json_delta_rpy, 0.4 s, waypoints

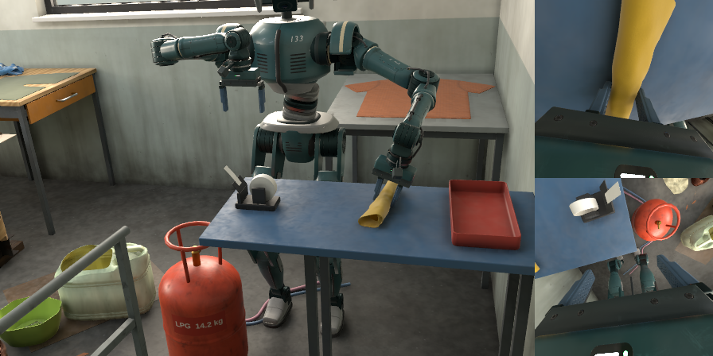R 415 -32 267, 0 0 -100, 0 -100 0, 110. L 489 413 31, -4 -27 -96, -12 -95 28, 42. Base. Camera 1977 624 769, -86 -33 -40, -33 94 -7

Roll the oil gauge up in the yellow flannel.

{"right": {"position": {"x": 0.8, "y": 0.5, "z": -0.1}}, "left": {"position": {"x": -2.1, "y": -2.9, "z": -7.8}, "rotation": {"roll": 46.8, "pitch": -5.0, "yaw": -2.2}, "grip": 0.31}}
